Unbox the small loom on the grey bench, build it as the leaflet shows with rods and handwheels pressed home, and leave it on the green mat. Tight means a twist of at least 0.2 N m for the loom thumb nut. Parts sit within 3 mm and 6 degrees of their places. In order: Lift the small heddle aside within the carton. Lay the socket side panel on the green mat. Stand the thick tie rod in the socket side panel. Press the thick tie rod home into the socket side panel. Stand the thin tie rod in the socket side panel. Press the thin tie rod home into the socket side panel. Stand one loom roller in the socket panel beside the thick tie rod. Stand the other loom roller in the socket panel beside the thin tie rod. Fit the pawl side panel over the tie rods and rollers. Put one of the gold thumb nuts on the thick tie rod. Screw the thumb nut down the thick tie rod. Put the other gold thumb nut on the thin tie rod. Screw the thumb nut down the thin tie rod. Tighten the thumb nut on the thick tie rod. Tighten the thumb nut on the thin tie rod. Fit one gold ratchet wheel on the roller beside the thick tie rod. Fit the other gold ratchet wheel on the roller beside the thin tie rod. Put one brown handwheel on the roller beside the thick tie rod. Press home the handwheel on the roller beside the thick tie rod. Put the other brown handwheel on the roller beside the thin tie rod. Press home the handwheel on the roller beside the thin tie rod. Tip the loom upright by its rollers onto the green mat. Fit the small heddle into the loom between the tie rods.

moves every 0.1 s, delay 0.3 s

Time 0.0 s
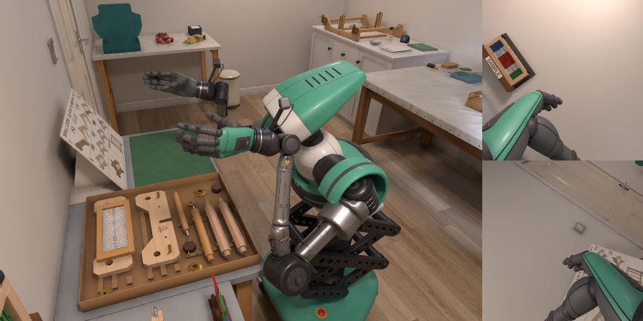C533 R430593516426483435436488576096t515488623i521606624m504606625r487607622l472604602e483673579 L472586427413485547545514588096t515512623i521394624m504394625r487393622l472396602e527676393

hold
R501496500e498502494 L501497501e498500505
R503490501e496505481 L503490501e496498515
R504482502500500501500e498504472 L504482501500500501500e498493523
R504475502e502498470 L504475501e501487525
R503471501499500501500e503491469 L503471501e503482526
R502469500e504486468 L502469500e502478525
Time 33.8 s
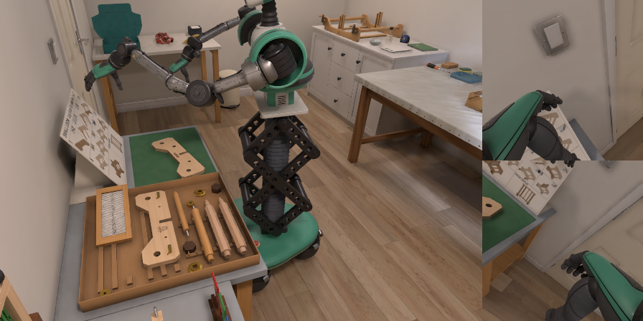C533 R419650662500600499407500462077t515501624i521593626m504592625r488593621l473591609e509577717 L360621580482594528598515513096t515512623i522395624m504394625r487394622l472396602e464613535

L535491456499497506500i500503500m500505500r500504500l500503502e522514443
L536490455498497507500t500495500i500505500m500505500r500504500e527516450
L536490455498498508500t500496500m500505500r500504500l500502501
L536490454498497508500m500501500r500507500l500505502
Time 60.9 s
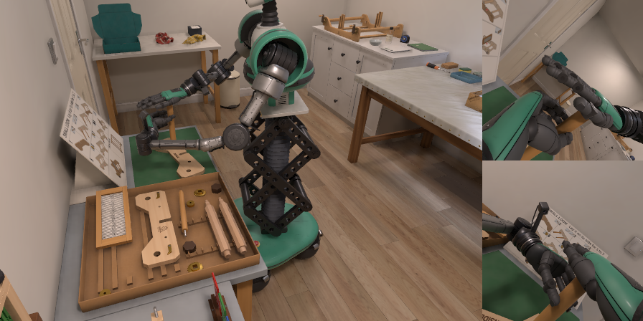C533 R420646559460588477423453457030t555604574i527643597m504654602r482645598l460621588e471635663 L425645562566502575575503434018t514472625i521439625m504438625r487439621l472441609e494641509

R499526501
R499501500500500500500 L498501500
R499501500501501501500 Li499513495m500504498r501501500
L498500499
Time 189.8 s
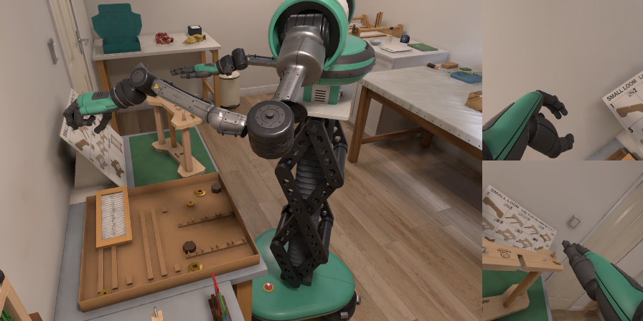C533 R451621573453588507413453510029t556604574i527643597m505653602r482645598l461621588e566605613 L397601442459590511590539518037t515478624i523427625m506426625r490460566l479461560e514576401

L505528453498497493500t500501500r499500500
L509535458498497493500i500499501r500500501
L511539463498497492500e506500498
L513542466498497492500e505500498
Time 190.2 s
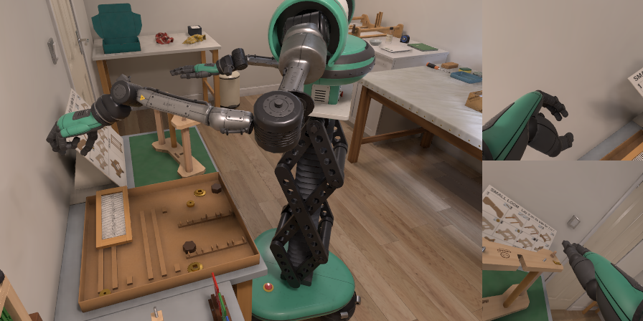C533 R451621573453588507413453510029t556604574i527643597m505653602r482645598l461621588e566605613 L397607421469595508593529521030t515474624i524430625m506429625r490460566l479461559e518573399

L513543468498496492500
L514544469498497492500
L514543469498497492500
L514544468498497493500
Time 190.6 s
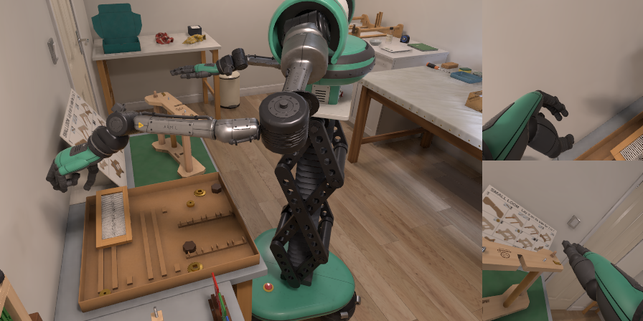C533 R451621573453588507413453510029t556604574i527643597m505653602r482645598l461621588e566606613 L402624406479598505595520524033t515477624i524429626m506429625r490460567l479461560e520573398

L514544469499497493500
L514543469499497493500
L513543470498497493500
L510542475498497494500
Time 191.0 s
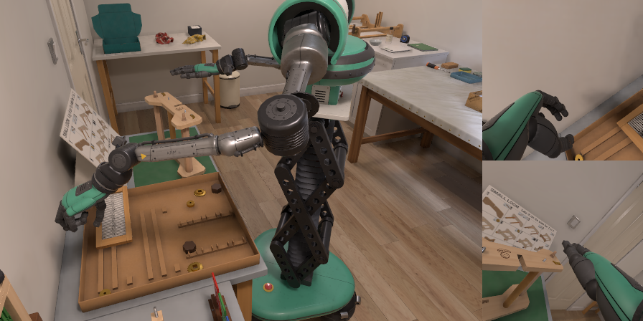C533 R451621573453588507413453510029t556604574i527643597m505653602r482645598l461621588e566606613 L408642393489599502596510528033t515477624i524429626m506429625r490460567l479461560e519576400

L507540483499498496500
L503532492499499498500
L501523498499500499500
L500511500
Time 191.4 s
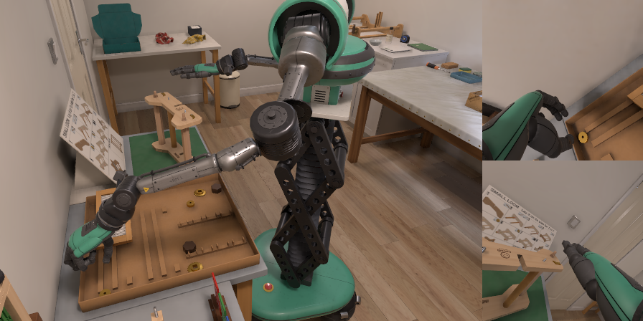C533 R451621573453588507413453510029t556604574i527643597m505653602r482645598l461621588e566606613 L413660382499600500595501531033t515477624i524429626m506429625r490460567l479461560e514582405

hold
hold
hold
hold
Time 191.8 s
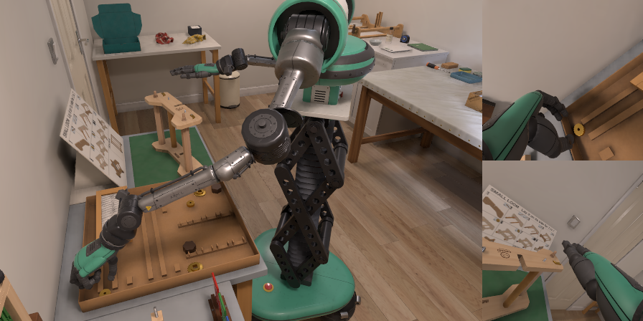C533 R451621573453588507413453510029t556604574i527643597m505653602r482645598l461621588e566606613 L414668381500600500595500531033t515477624i523429626m506429625r490460567l479461560e512586408

L498506499500497500500
L497514498500494501500
L497521498499493501500
L498522498499494501500
L499521500499496501500
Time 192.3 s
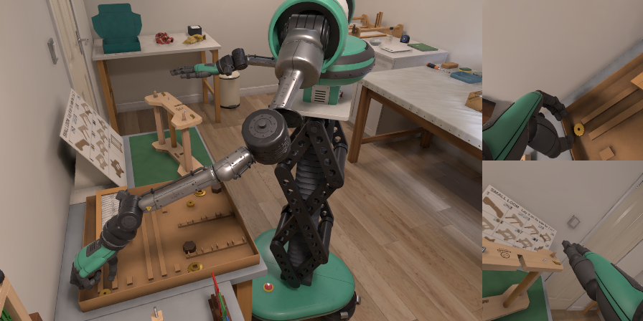C533 R451621573453588507413453510029t556604574i527643597m505653602r482645598l461621588e566606613 L414669380500600500594500534033t515477624i523429626m506429625r490460567l479461560e511588410

L500519500
L500515500
L500510499
L500506499
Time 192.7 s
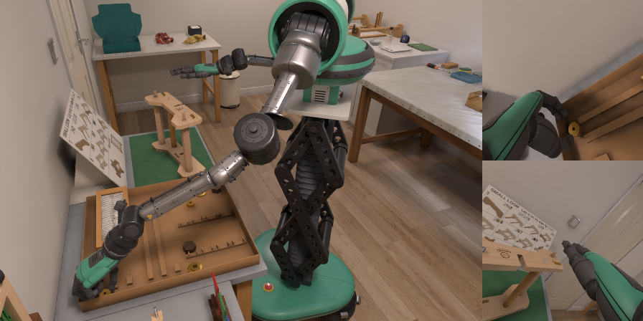C533 R451621573453588507413453510029t556604574i527643597m505653602r482645598l461621588e566606613 L413678380499600499592502540033t515477624i523429626m506429625r490460567l479461560e506592416

hold
hold
hold
L501503499m500497500
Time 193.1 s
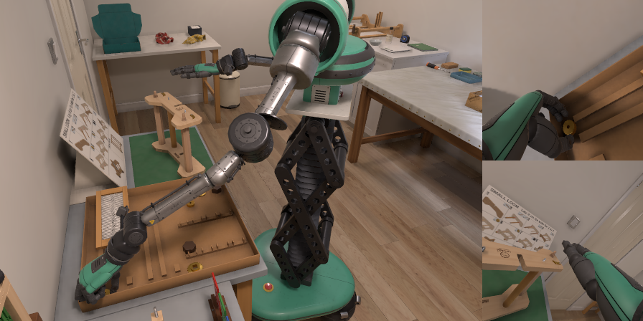C533 R452621573453588507413453511029t556604574i527643597m505653602r482645598l461621588e566606613 L413681380498600498592503540032t515477624i523429626m506431625r490460567l479461560e504593419

L501504499m500496501
L501505499
L499501499500500500500m500495501
L500500500501500499500
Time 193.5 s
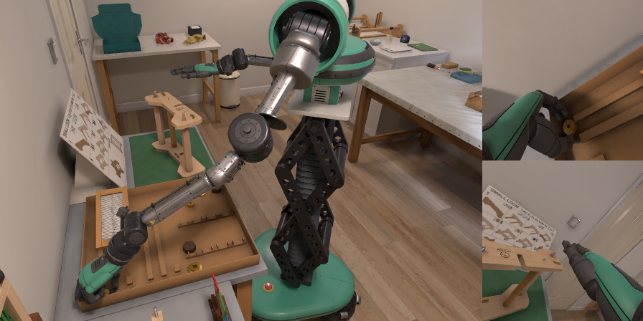C533 R452621573453588507413453511029t556604574i527643597m505653602r482645598l461621588e566606613 L413681380497600498592503540032t515477624i523429626m507431625r490460567l479461560e504593419

hold
hold
Lm499497501
hold
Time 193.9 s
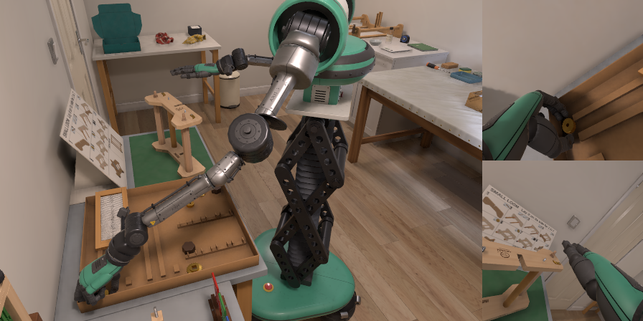C533 R451621573453588507413453510029t556604574i527643597m505653602r482645598l461621588e566606613 L413682380497600498592503540033t515477624i524429626m507429625r490460567l479461560e504593418

L500500499
hold
L500499499i500503500m499500500
Lt500496500i500506499m500505499
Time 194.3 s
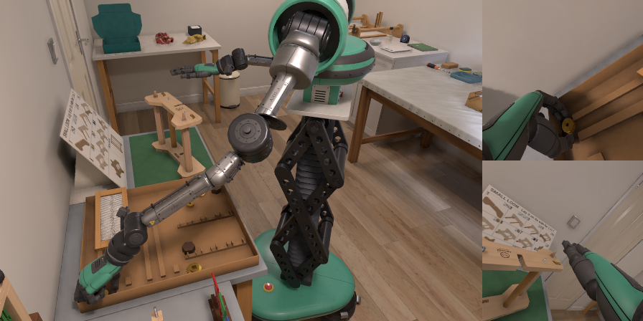C533 R451621573453588507413453511029t556604574i527643597m505653602r482645598l461621588e566606613 L413682380498600498592503540034t515477624i524429626m506428626r490460567l479461560e504593418

Li500506499m500506499
Lt500496500i500506500
Lt500496500m500505500
Lt500501500i500499500m500504500
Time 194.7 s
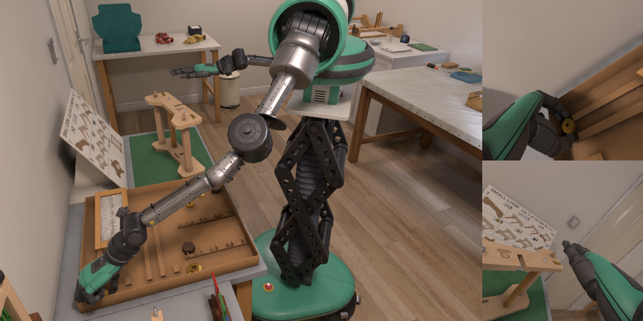C533 R451621573453588507413453510029t556604574i527643597m505653602r482645598l461621588e566606613 L413681380498600499592502540026t515474624i524434625m506432625r490460567l479461560e504593418

Lm500504500
Lm500505500
hold
Lm500505500
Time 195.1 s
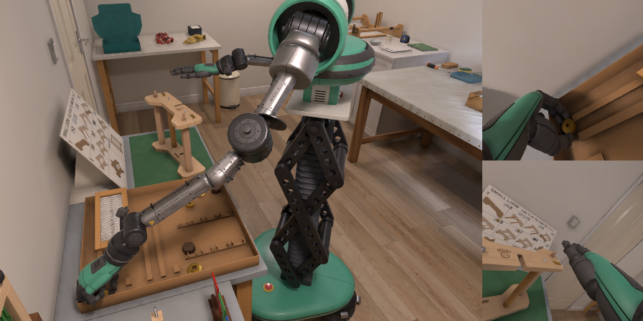C533 R451621573453588507413453510029t556604574i527643597m505653602r482645598l461621588e566606613 L413681380498600499592502540024t515474624i524435625m506437625r490460567l479461560e504592418

Lm500505500
Lm500502500
Lt500495499i500502500m500501499r500500499
Lt500491498i500503499m500501498r500500497l500500498
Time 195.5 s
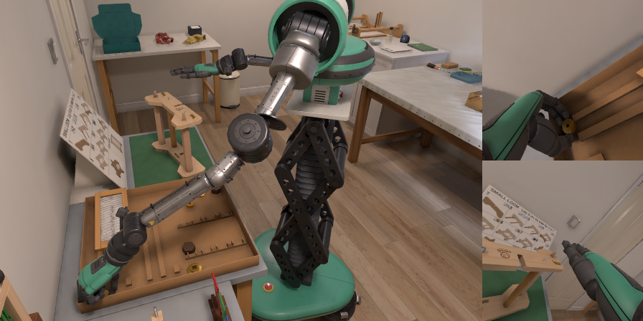C533 R451621573453588507413453510029t556604574i527643597m505653602r482645598l461621588e566606613 L413681380498600499592502540022t515475624i524434625m506442626r490460567l479461560e504592418

Lt500492499l500500497
Li500503499m500503498r500500497
Lt501493499m500505499r500500497l501500497
Lt501492498i499504499m500505498r500500497
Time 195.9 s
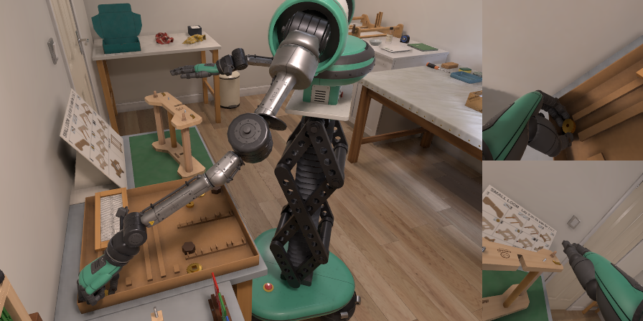C533 R451621573453588507413453510029t556604574i527643597m505653602r482645598l461621588e566606613 L413681380498600499592502540019t515472624i524436625m506442625r490460564l479461558e504593418

Lt501491498r500500497l501499498
L500499500i499505499m500505498r500500497l500499498
L500491500l500500498
L501480500r500499497l500500498
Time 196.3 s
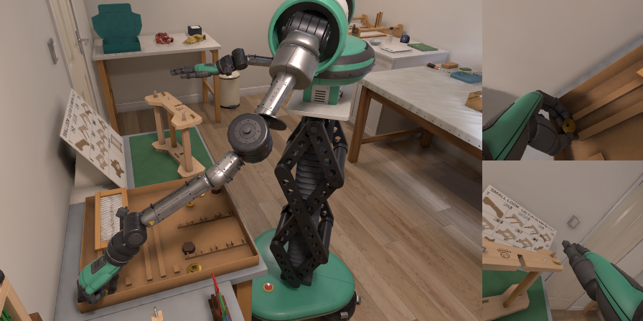C533 R451621573453588507413453510029t556604574i527643597m505653602r482645598l461621588e566606613 L413681380498600499592502540018t515472624i524436625m506442625r490460561l479461555e504593418

L501465500
L501454500
L500446501501500499500t501488497i499506499m499506498r499499499l500499499
L500444501t501487497
